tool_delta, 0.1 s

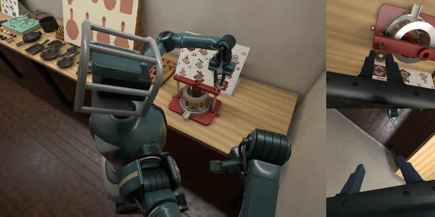R 169 540 170, 0 100 1, -29 -1 96, 69. L 223 650 694, 0 100 1, -83 -1 55, 23. Base. Camera 896, -6 77 64, 100 8 0

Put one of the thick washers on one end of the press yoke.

R500500500 L500500503500500500477 B500500500
